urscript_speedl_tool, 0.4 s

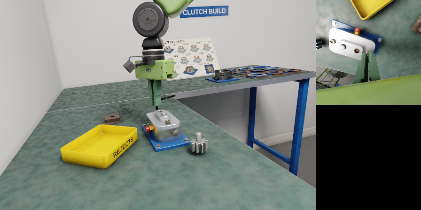R -21 187 602, -4 100 -4, -77 0 64, 5. Base. Camera 260, -2 29 96, 100 8 0

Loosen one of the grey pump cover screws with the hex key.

speedl(in_tool([0.056, -0.063, -0.049, 0.01, -0.09, 0.53]), a=5)
rq_move(255)
set_base([0.000, 0.000, 0.000])
